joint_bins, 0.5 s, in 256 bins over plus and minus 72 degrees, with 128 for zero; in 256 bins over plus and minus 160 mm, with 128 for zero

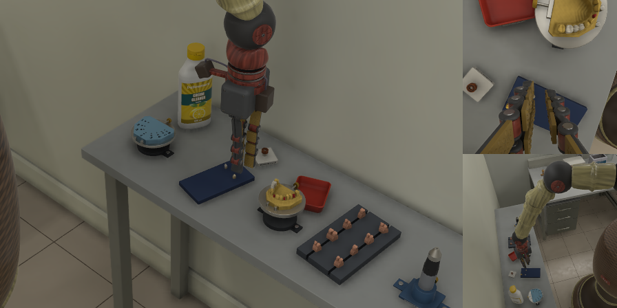R joints 42 43 39 75 0 22 55, 461 -394 70, 0 0 -100, -99 13 0, 14. Torso joints 271. Camera -582 -682 947, 75 22 -63, 32 -95 5

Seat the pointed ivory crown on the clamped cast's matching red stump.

126 133 128 125 129 126 186 27 128
